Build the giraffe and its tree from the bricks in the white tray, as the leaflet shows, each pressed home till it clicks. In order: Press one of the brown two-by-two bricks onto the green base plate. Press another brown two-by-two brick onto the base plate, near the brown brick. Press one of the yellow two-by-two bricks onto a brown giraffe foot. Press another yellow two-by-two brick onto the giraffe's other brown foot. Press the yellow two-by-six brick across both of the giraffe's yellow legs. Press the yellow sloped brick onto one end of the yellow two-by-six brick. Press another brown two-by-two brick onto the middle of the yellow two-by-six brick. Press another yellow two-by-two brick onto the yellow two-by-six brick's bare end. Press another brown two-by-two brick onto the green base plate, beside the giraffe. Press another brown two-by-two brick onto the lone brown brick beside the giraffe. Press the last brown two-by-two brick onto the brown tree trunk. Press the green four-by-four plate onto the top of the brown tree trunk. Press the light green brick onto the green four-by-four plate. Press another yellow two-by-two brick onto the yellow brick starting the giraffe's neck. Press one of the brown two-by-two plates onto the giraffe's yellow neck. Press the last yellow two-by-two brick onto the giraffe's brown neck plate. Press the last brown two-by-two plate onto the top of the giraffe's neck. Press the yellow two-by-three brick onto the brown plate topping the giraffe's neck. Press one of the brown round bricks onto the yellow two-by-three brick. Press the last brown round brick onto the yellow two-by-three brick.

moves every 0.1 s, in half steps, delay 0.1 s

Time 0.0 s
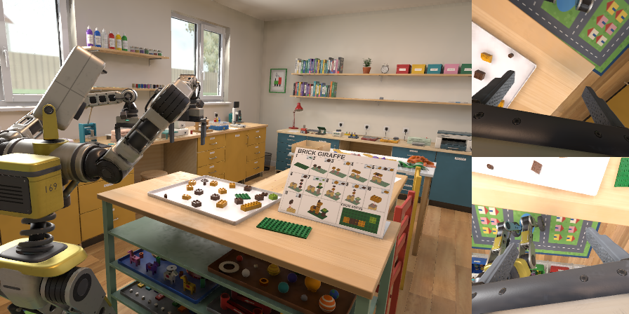C512 R455549544500600500597500477110e454509474 L385565601500600500403500522110e316522584

hold
R500494500 L500494500
R500480500e500482500 L500480500e500482500
R500464500e500464500 L500464500e500464500
R500454500e500456500 L500454500e501456498
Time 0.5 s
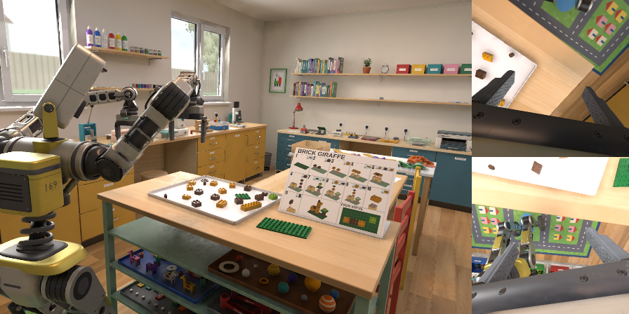C512 R455546544500600500597500477110e454508474 L385561601500600500403500522110e316521583

R500454500e499456502 L500452500e501456498
R500454500e499456502 L500454500e501456498
R500460500e500460500 L500462500e500460500
R500474500e504466498 L500476500e498466503
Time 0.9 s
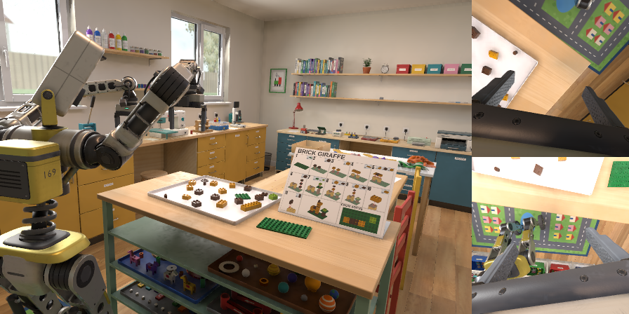C512 R455536544500600500597500477110e454498474 L385551601500600500403500522110e316511583

R500492500
L500500500
L500500500
hold
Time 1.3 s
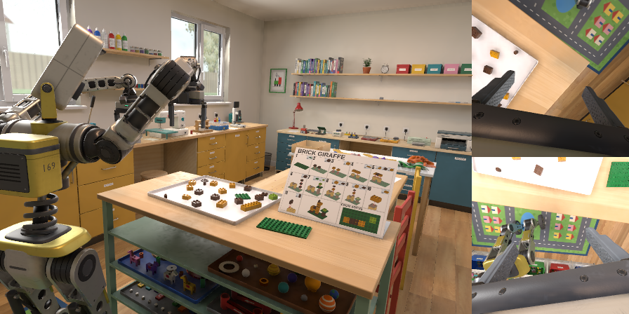C512 R455534544500600500597500477110e455494474 L385549601500600500403500522110e316507584

hold
B500500499
B500500496
B500500490
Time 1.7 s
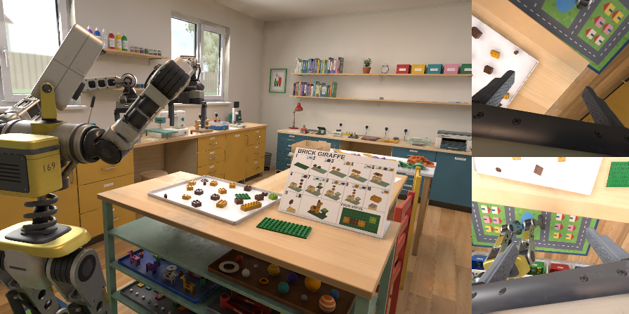C512 R455534544500600500597500477110e454494474 L385549601500600500403500523110e316507584

B500500484
B500500478
B500500473
R501500498 B500500467
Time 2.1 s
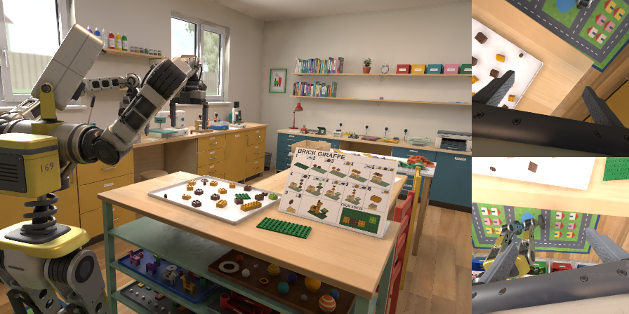C512 R458534537500600500596500471110e453494467 L392549598500600500404500529110e322507586

L503500499 B500500462
B500500457
B500500452
B500500447
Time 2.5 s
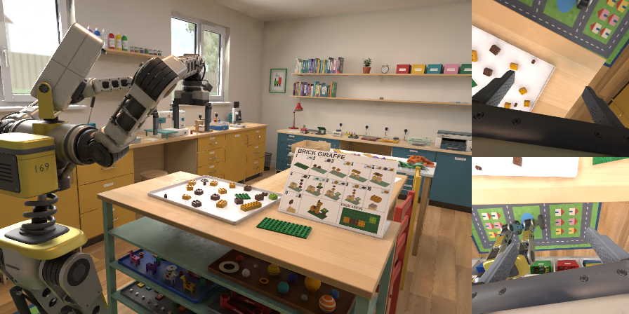C512 R462534524500600500592500460110e449494457 L403549592500600500408500539110e330507588

B500500443
B500500439
R501500498 B500500435
B500500431
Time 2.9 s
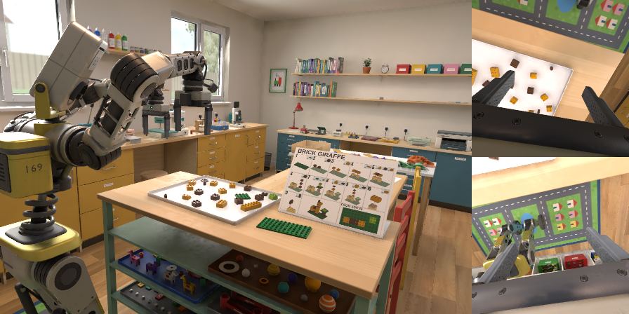C512 R465534503500600500583500444110e441494440 L419549581500600500417500555110e346507589

B500500427
B500500425
B500500423
B500500421
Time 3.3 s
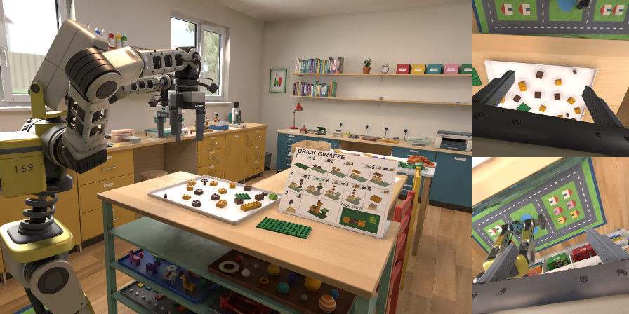C512 R463534477500600500569500427110e426494421 L436549563500600500431500573110e367507588

L500500498 B500500418
B500500417
B500500416
B500500416
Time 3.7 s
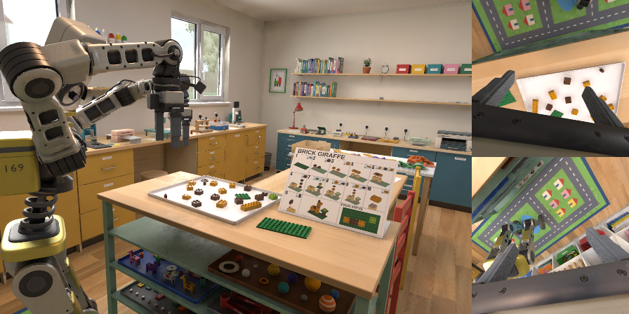C512 R455534449500600500548500412110e404494404 L450549539500600500452500588110e389507580

B500500416
B500500416
B500500417
B500500418
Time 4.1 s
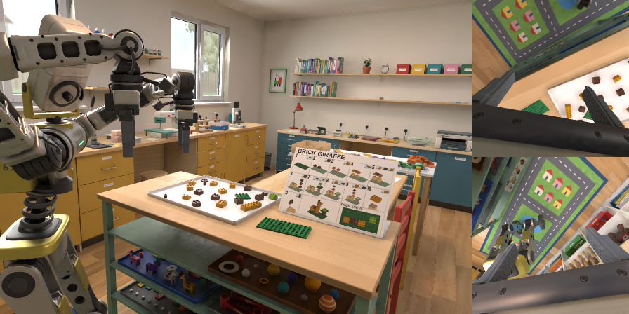C512 R438534423500600500524500403110e378494393 L457549511500600500476500597110e408507567

B500500420
B500500421
B500500423
B500500426
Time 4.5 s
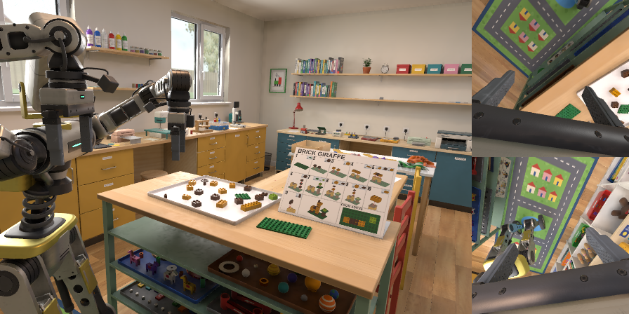C512 R417534403500600500499500400110e352494389 L457549484500600500500500600110e424507550

B500500430
B500500433
B500500436
B500500440
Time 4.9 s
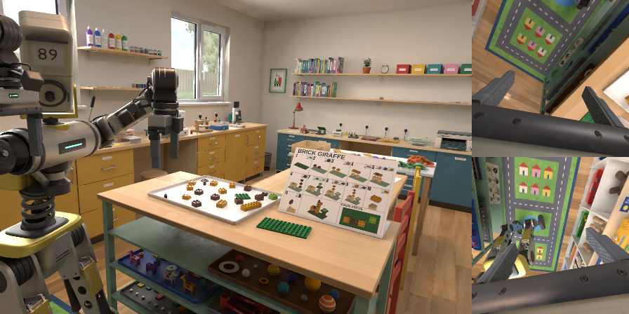C512 R396534391500600500478500402110e328494391 L452549462500600500522500598110e433507533

B500500445
L502500501 B500500449
B500500454
R502500501 B500500459
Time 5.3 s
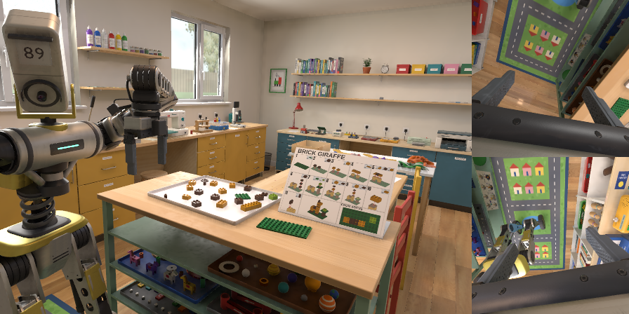C512 R377534385500600500462500407110e310494396 L444549445500600500538500593110e438507517

B500500464
L501500503 B500500470
B500500475
B500500481
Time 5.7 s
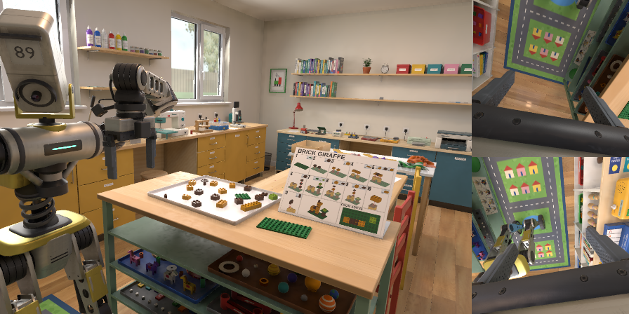C512 R366534382500600500453500412110e299494401 L439549436500600500547500588110e440507507

B500500487
R502500501 B500500493
B502500499
B510500511
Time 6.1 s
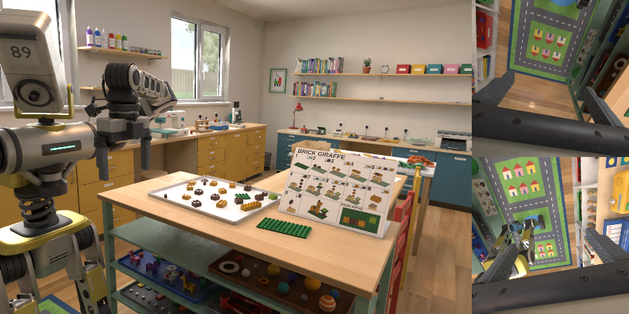C512 R362534382500600500450500414110e295494404 L436549433500600500550500586110e440507503

B523501526
L506502500 B536501541
R509502498 B546502554
R506500500 B554503563
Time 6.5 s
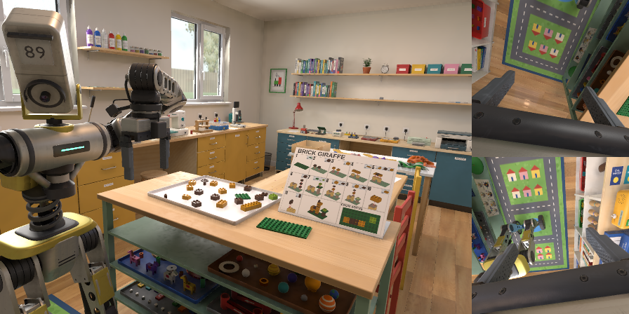C512 R383534378500600500458500409110e309494396 L452549436500600500542500591110e448507506

L501500503 B559504568
R504500502 B561504570
B559504568
B554503563
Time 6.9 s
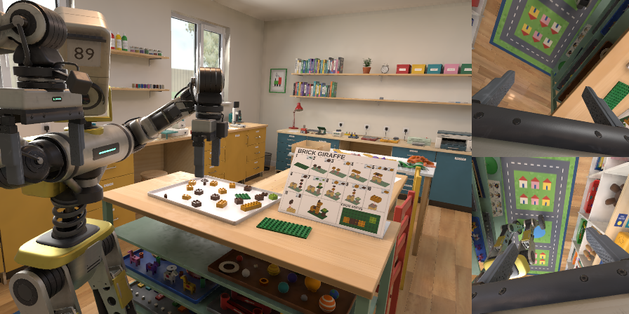C512 R432534377500600500478500403110e355494379 L487549448500600500522500598110e467507516

B547502555
B537502543
B525501529
R493498499 L496498499 B511500514
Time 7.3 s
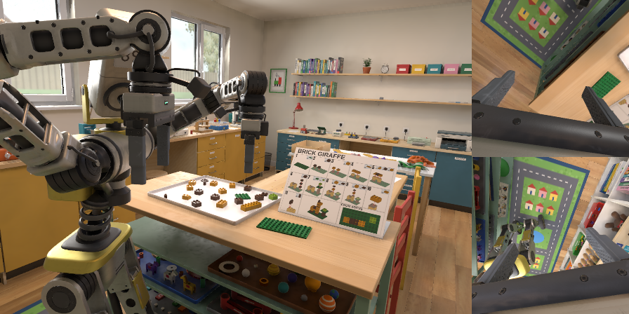C512 R467534383499600500493500400110e394494373 L511549462500600500507500600110e482507527

hold
hold
L498500499
hold
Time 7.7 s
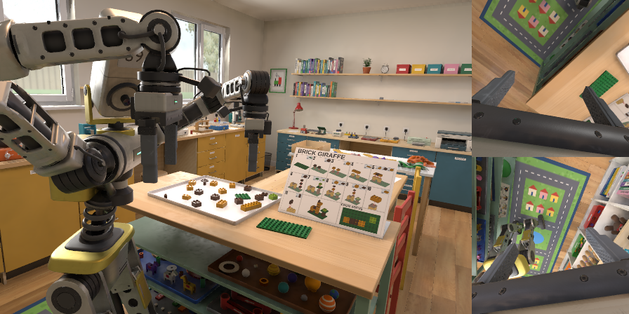C512 R468534384500600500494500400110e399494373 L511549463500600500505500600110e483507528

hold
hold
L502508523500484500497
L508520549500466500491
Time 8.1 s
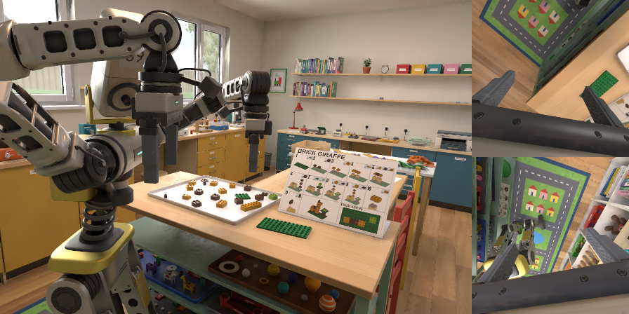C512 R468534384500600500494500400110e399494373 L512549463500600500504500600109e483507528

L511530576500448500500
L512536590500434500495
L513540596500430500500
L513540598500430500494e483502586
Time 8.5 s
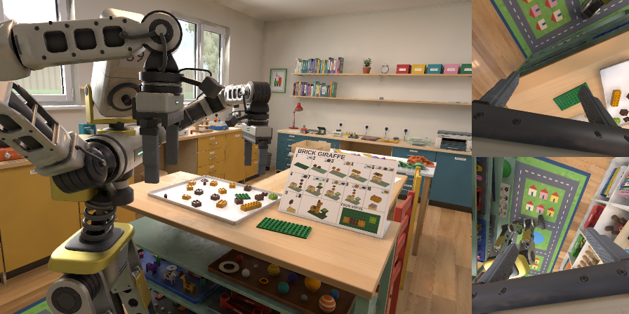C512 R469534384500600500494500400110e399494373 L514556480500600500462500593096e484507543

L513540598500428500500e479502582
L513538596500428500494e479508577
L513540596500430500500e475512571
L514540597500430500495
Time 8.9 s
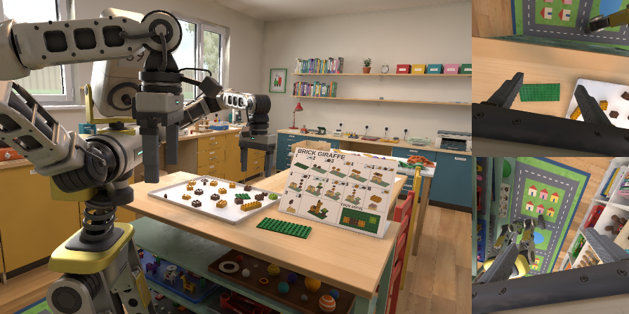C512 R469534384500600500494500400110e399494372 L517565502500600500419500559084e480509561

L514540597502430501500
L513540596500428500494
L513540596500428500500
L514540597500430500494e468520552
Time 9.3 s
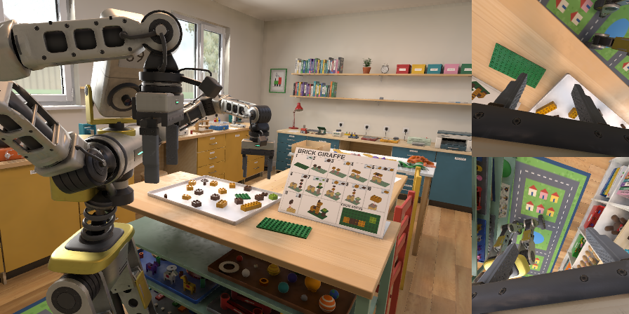C512 R469534384500600500494500400110e399494373 L520574523500600500400500509073e473513576

L513540598502430501500e469516545
L511540597502430501495e469526545
L513540596500430500500e472538545
L514542597500430500494e475544542
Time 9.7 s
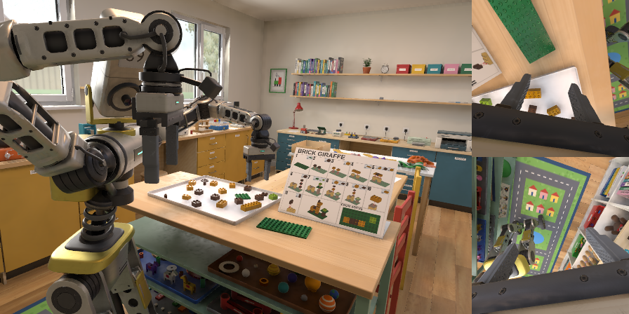C512 R469534384500600500494500400110e399494373 L523583545500600500410500456062e467518587

L514540597501430498500e476538534
L513540596501428498494e478536529
L513540596500428500500
L514540597500430500497
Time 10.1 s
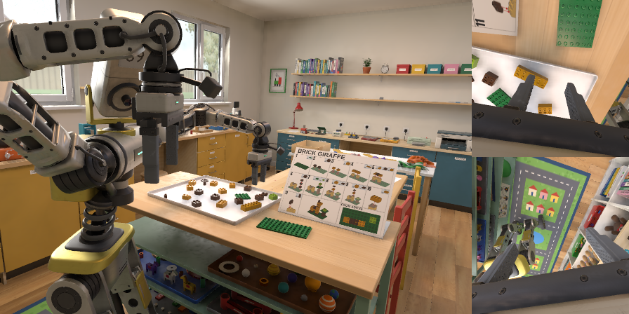C512 R469534384500600500494500400110e399494373 L526592566500600499447500415050e461527595

L514542597502430501500
L513542596503430500500
L513540596501430498500e495532509
L513540596501430498500e502532504
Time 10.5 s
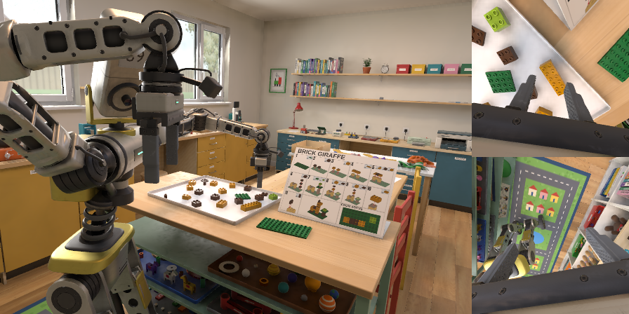C512 R469534384500600500494500400110e399494373 L528602588500600500498500400047e459532598

L511542589500434500500e513528498
L511542576500442500500e518522492
L508538555501460498500
L505530534501478498500
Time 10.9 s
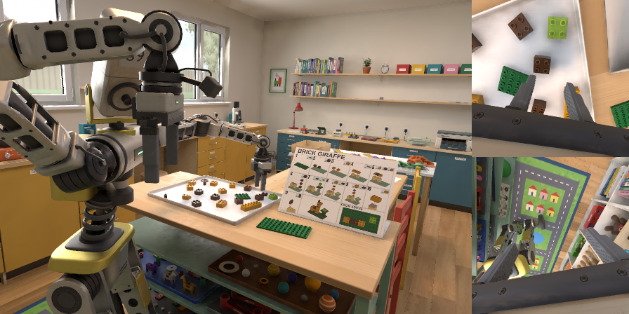C512 R469534384500600500494500400110e399494372 L531611606499600499544500410047e461539598

L504516517501490498500
hold
L501500498
hold
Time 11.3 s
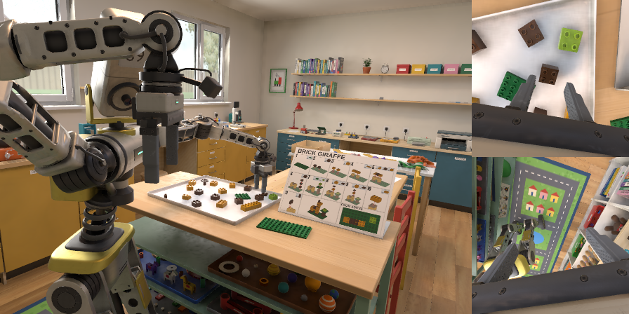C512 R469534384500600500494500400110e399494372 L531614609500600500550500413047e462541597

L499502502
L499514504
L498528506
L499532504
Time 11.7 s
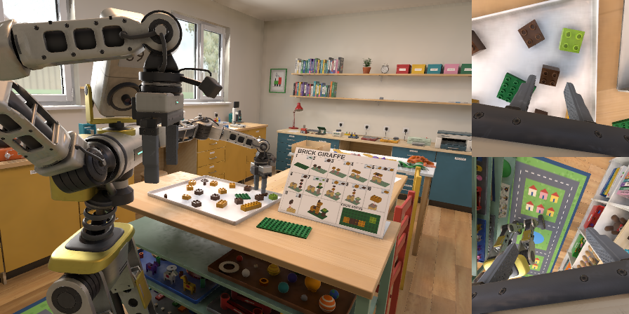C512 R469534384500600500494500400110e399494372 L531616610500600500550500413047e462541597

L499528502
L500524500
L500520500
L500514500
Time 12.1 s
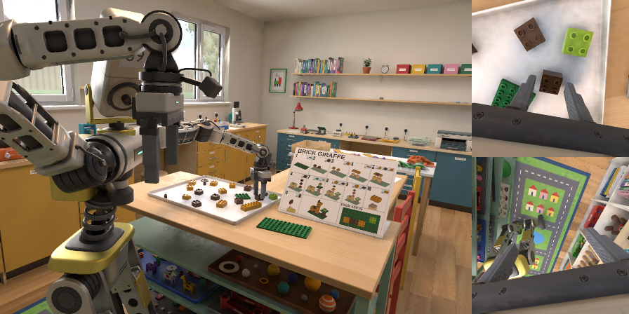C512 R469534384500600500494500400110e399494372 L531622610500600500550500413047e464544596

L500508500
L500504500
hold
hold
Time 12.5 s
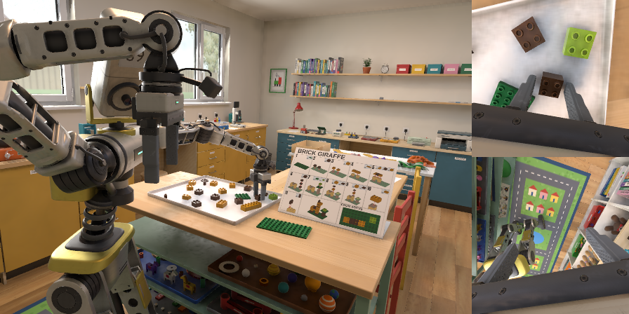C512 R469534384500600500494500400110e399494372 L531624610500600500550500413047e464545596

L500500500500498500460
L500500500500498500460
L500500500500500500467
hold
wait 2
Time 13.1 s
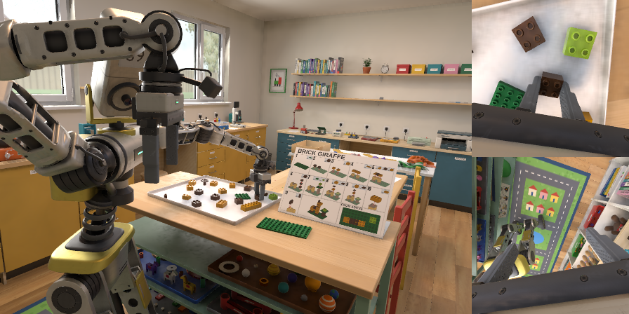C512 R469534384500600500494500400110e399494372 L531624610500600500550500414030e464545596

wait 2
L500476500
L500452494500502500500
L495442472499508502500
L491448447499516502500
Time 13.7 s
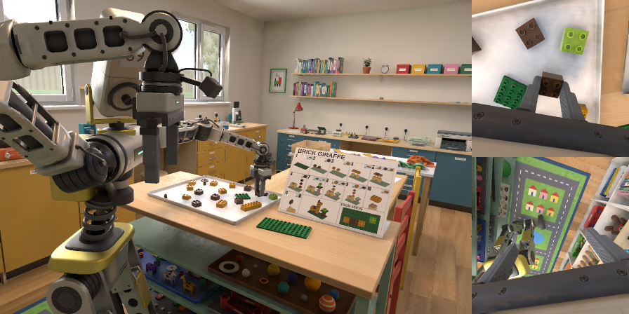C512 R469534384500600500494500400110e399494372 L531617609501600500549500413030e463543597

L488464429500524500500
L486482422500530500500
L486494419500532500500e496486502
L488500419500534500500
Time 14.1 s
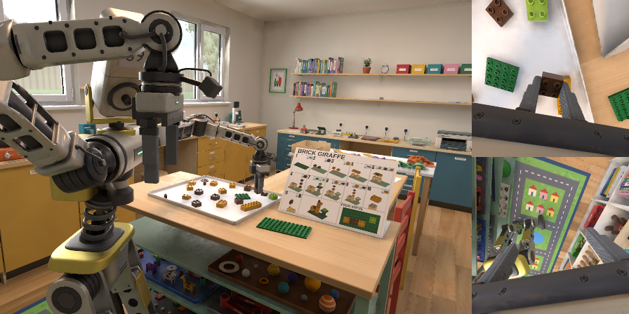C512 R469534384500600500494500400110e399494372 L528610593501600500531500405030e458539599

L493500417500534500500
L495500417499534502500
L500502418499532502500
L505502417500532500500
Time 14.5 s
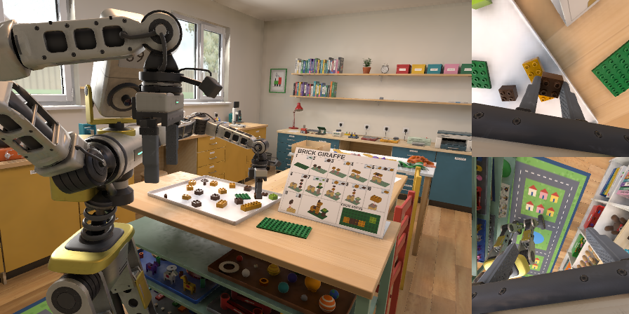C512 R469534384500600500494500400110e399494373 L526610575500600500506500400030e460537598

L508502417498534499500
L513502418498534499500
L517502419500532500500e545490460
L520504419500532500500
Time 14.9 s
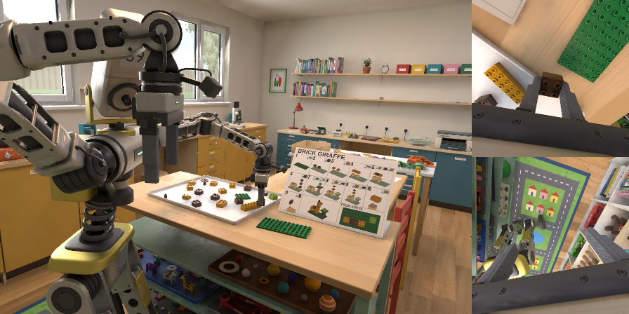C512 R469534384500600500494500400110e399494373 L529611557501600500480500402030e467536592

L519506424498532499500
L515510434498528499500
L512516452500518500500
L509518468500510500500
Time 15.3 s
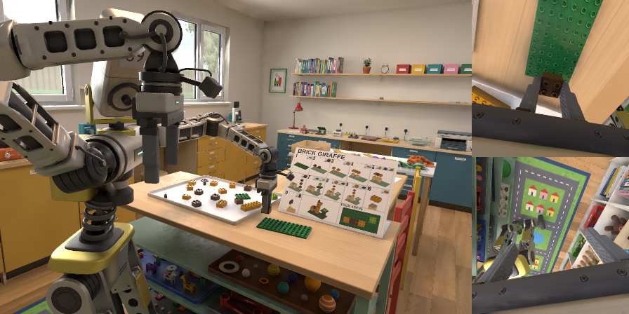C512 R469534384500600500494500400110e399494373 L532613541501600500459500409030e476535583

L504512483
hold
hold
hold
L499516502
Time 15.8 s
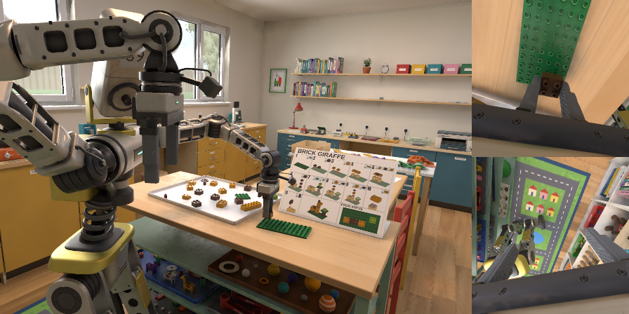C512 R469534384500600500494500400110e399494373 L533615538501600500457500410030e479537580

L499530502502502501500
L499532502
L500524500
L500516500
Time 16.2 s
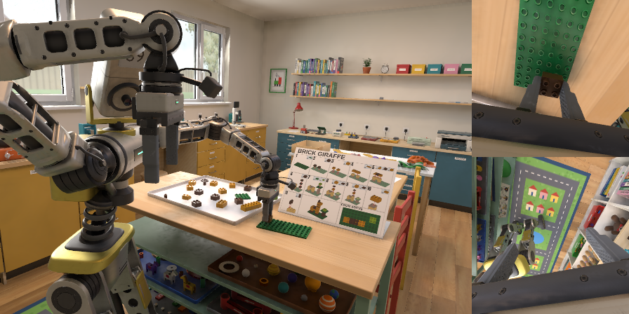C512 R469534384500600500494500400110e399494373 L533620538500600500456500410030e480539579

L500512500
L500514500
L500514500
L500518500
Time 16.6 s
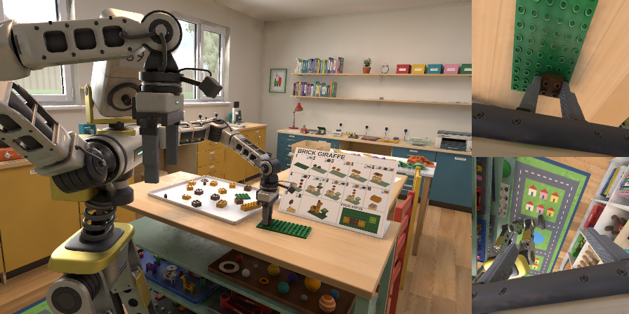C512 R469534384500600500494500400110e399494373 L533622538501600500456501410030e480540579

L500520500
L499518502
L499516502
L499510502
L500504500
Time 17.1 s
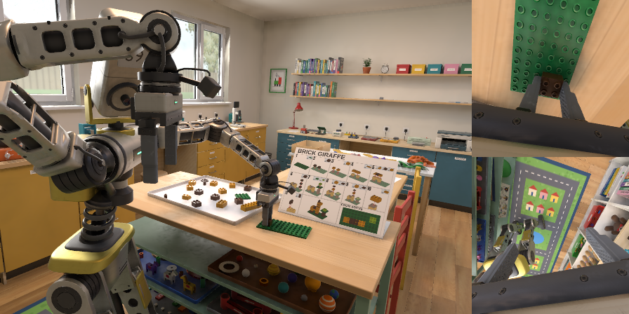C512 R468534384500600500494500400110e399494372 L533623538501600500456501410030e480541579

L500502500
hold
hold
L500502500499500502514
hold
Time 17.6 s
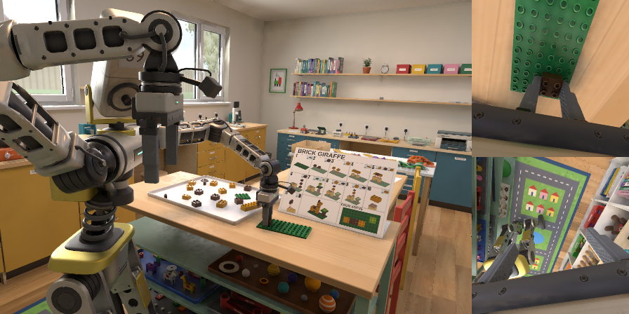C512 R469534384500600500494500400110e399494373 L533623538501600500456501410030e480541579

hold
hold
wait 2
L500476500
L496450505
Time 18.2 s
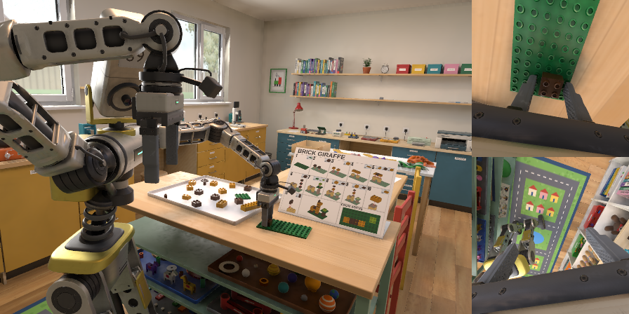C512 R469534384500600500494500400110e399494373 L533623538500600500456500410044e480541579

L480434517e475460526
L460436531500502500500e456460544
L440458548500504500500e440478560
L428486562502506501500e428498568
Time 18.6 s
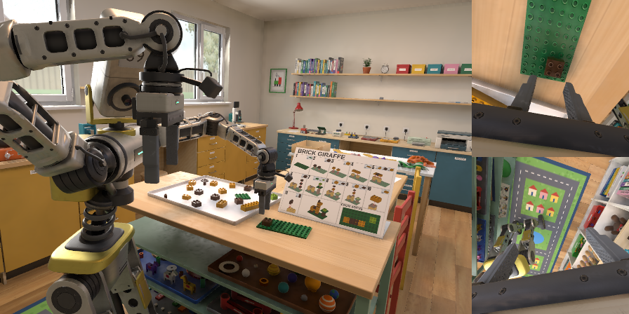C512 R469534384500600500494500400110e399494373 L529611542501600500455500411044e475534585

L426500571502506501500
L430504574502506501500
L435506578500506503500
L438504581499506502503
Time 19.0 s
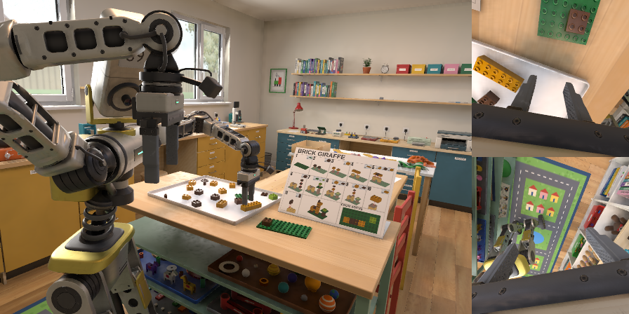C512 R469534384500600500494500400110e399494373 L513609557501600500451501413044e458535599

L441506584500506500500
L442506585500506500500
L442506585502506501500
L445506585502506501500
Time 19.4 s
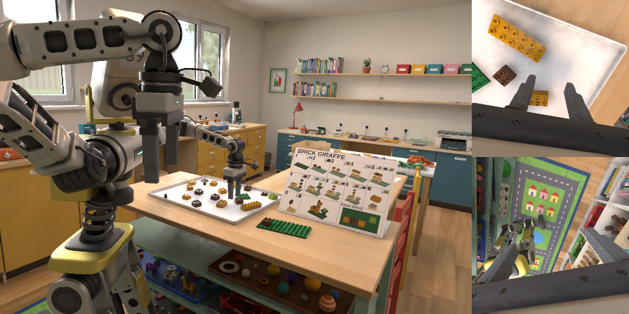C512 R469534384500600500494500400110e399494372 L500610575501600500447500415047e436543608

L445506585502506501500
L445508585502506501500e419540499
L449512580500506500500
L455514570500504500500
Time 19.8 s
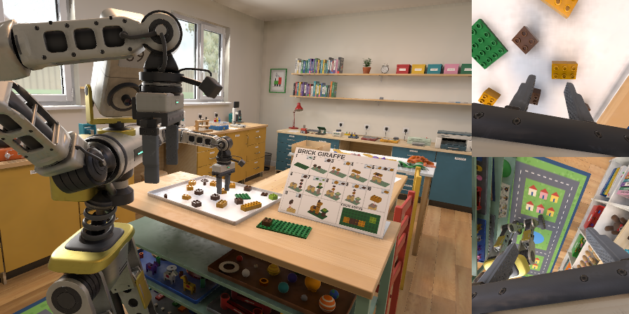C512 R469534384500600500494500400110e399494372 L487612594500600500443500418047e417551610

L465518552502504501500
L478520534
L491512516
hold
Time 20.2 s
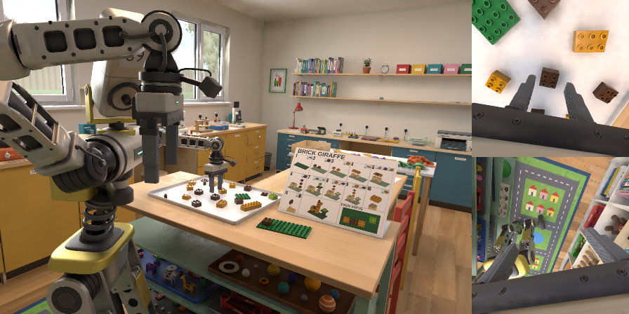C512 R469534384500600500494500400110e399494372 L479615605500600500441500419047e407555608

L500500500
hold
L500502500
L501512498
L500522497
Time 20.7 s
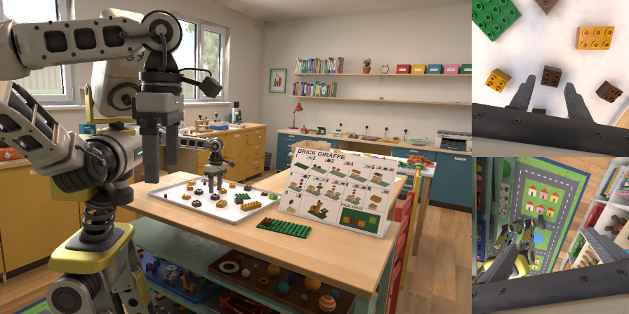C512 R469534384500600500494500400110e399494372 L479616606500600500441500419047e407555608

L498528499
L500528500
L500522500
L500516500e503506500
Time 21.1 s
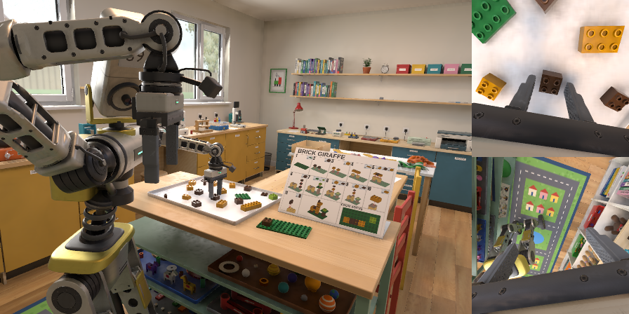C512 R469534384500600500494500400110e399494372 L479622606500600500441500419047e408554609

hold
hold
hold
L500500500500500500460
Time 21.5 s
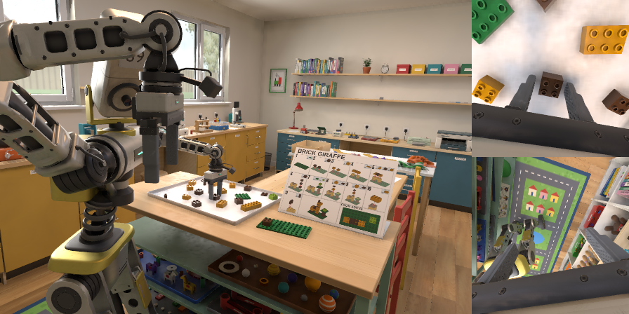C512 R469534384500600500494500400110e399494373 L479624606500600500441500419047e408555609

L500500500500500500460
L500500500500500500463
hold
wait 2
L500476500
